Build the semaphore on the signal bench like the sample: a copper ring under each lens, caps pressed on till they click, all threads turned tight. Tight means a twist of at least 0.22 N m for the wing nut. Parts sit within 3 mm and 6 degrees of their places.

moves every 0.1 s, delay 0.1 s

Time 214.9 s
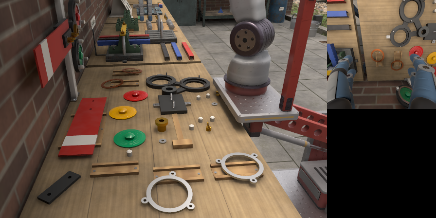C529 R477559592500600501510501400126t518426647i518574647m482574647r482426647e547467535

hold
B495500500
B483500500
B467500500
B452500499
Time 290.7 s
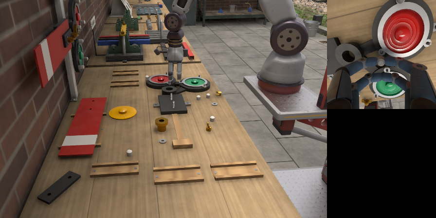C529 R509620547500600500508500600010t519486630i518513630m482506628r482494628e556477532

hold
hold
R497502500
R494504501500500499500
R494505501
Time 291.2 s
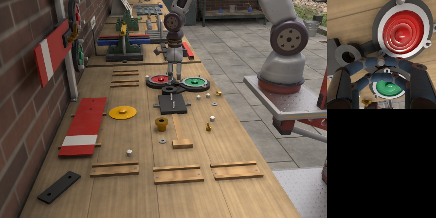C529 R508621548500600500508500600010t519486630i518513630m482506628r482494628e554478532

R496504501499500499500
R498504501
R499506501t500504498i500493497m500498499r500502499
R500508500t500501499i500497499m500499500r500501500
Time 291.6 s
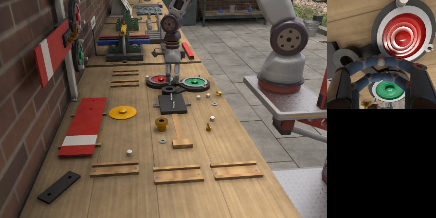C529 R507623548501600499508501600011t519486630i518513630m482506628r482494628e552480533

R500509500t500499500i500501500m500501500r500499500
hold
Rm500501500r500499500
Rt500499500i500501500m500501500r500499500
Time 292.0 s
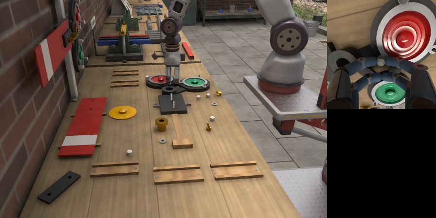C529 R507625548501600499508501600014t519484631i518514631m482508628r482492628e551481534

R500501500t500497500i500503500m500503500r500497500
Rt500494500i500506500m500508501r500492501
Rt500497500i500505500m500508502r500491502
Rt499500500i500502500m500507502r500493502
hold
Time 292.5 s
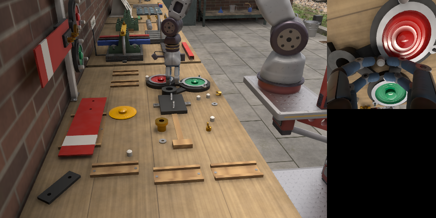C529 R507626548501600499508501600023t519480631i518519631m482515629r482485629e550481534

R500497499i500499500r500498501
R500491499501500501500
R500487499t500506500i500497500m500497501r500503501
R500487500i500495500m500496500r500505500
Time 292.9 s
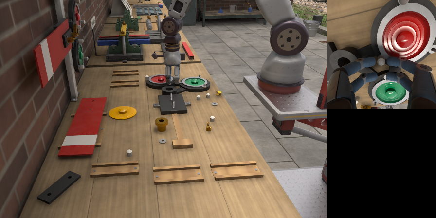C529 R507623548500600500508500600021t518481631i518519631m482518630r482482630e553479533

R500491500i500495500m500495500r500505500
R500495500t500503500i500495500m500495500r500505500
Rt500503500i500495500m500495500r500505500
R499501500t500503500i500495500m500495500r500505500
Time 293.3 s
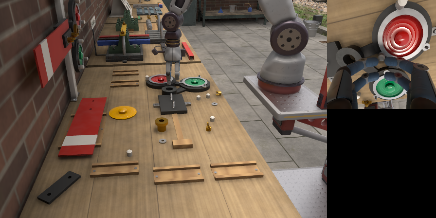C529 R507620548500600500508500600009t518488631i518513631m482512631r482488631e555478532

R500503500t500503500i500495500m500495500r500505500
R500505500t500504500i500495500m500495500r500505500
R500506500t500504500i500495500m500496500
R500507500t500504500
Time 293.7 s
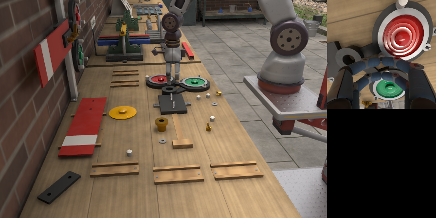C529 R507621548500600500508500600000t518492631i518507631m482507631r482493631e553479533

R500509500t500503497i500493496m500492495r500508495
R501512500500500500500t500512492i500481487m500480485r500521485
R501514500t500518486i500472477m500471474r500529473
R502516500t500519486i500471476m500469470r500531470
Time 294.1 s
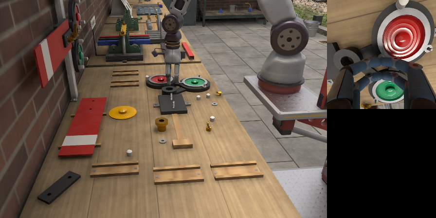C529 R506623548499600500508500600000t518494627i518505627m482505630r482495630e553479533

R501516500t500519487i500471477m500470472r500530471
Ri500471478
Ri500471479
hold
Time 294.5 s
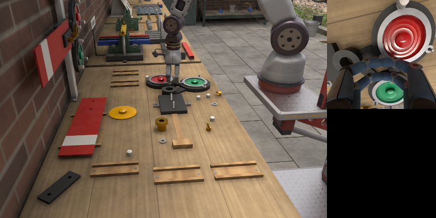C529 R506623548497600501508500600000t518494626i518505626m482505630r482495630e553479533

hold
R502506500t500516490i500474482m500473475r500527475
R501498499t500507497i500487493m500486488r500514488
R501490498t500495502i500504502m500503498r500496498
R499482494500498498500t500496503i500505503m500504501r500495501
